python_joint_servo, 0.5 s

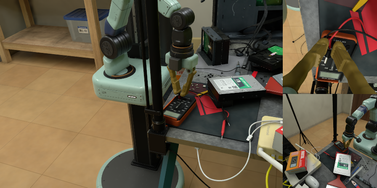R joints -75 13 109 -4 58 91, 141 251 50, 5 -2 -100, 25 97 0, 7. Torso joints 538. Camera 909 478 541, -77 -36 -53, -38 92 -8
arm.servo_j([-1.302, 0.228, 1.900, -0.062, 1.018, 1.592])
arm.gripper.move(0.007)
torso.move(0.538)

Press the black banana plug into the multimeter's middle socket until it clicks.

arm.servo_j([-1.263, 0.216, 1.903, -0.003, 1.032, 1.521])
arm.gripper.move(0.006)
